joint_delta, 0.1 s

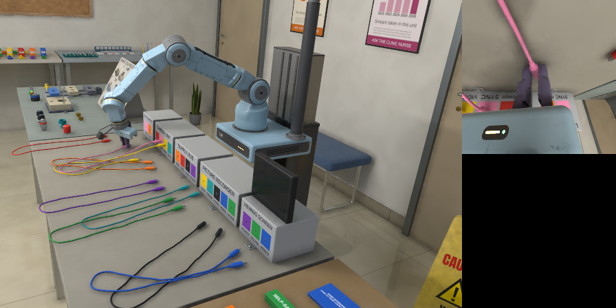R joints -2 60 -19 83 -6 60 121, 606 -121 16, -23 -11 -97, 43 -90 0, 11. Torso joints 558. Base. Camera 1022 1463 630, -48 -80 -37, -87 49 7

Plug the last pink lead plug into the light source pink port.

R500484500502489515500489
